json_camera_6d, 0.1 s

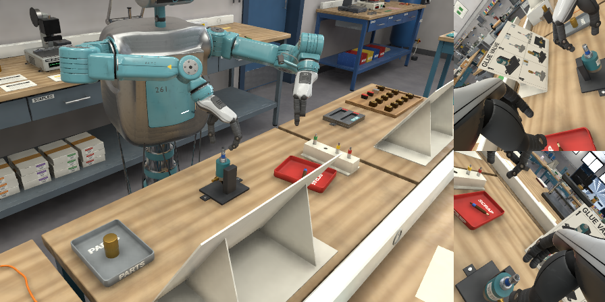R -11 -26 1073, -3 88 48, 87 26 -42, 49, tips 15 14 125, 24 78 126, 7 78 125. L 211 -100 1133, -3 88 48, 17 -47 87, 20, tips 15 -22 124, 15 -72 126, 7 -43 74. Base. Camera 660, 3 -88 -48
{"right": {"position": [-0.011, -0.026, 1.073], "rotation": [0.498, -0.404, 0.767, 0.866, 0.263, -0.424], "gripper": 0.049, "thumb": [0.015, 0.014, 0.125], "index": [0.024, 0.078, 0.126], "middle": [0.007, 0.078, 0.125]}, "left": {"position": [0.211, -0.100, 1.133], "rotation": [-0.985, -0.110, 0.134, 0.171, -0.471, 0.865], "gripper": 0.020, "thumb": [0.015, -0.022, 0.124], "index": [0.015, -0.072, 0.126], "middle": [0.007, -0.043, 0.074]}, "base": [0.000, 0.000, 0.000]}

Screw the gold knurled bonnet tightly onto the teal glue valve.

{"right": {"position": [-0.034, -0.030, 1.041], "rotation": [0.502, -0.403, 0.765, 0.864, 0.266, -0.427], "gripper": 0.056, "thumb": [0.015, 0.010, 0.125], "index": [0.023, 0.082, 0.126], "middle": [0.007, 0.082, 0.125]}, "left": {"position": [0.211, -0.100, 1.133], "rotation": [-0.985, -0.110, 0.134, 0.171, -0.472, 0.865], "gripper": 0.020, "thumb": [0.015, -0.022, 0.124], "index": [0.015, -0.071, 0.126], "middle": [0.007, -0.043, 0.074]}, "base": [0.000, 0.000, 0.000]}
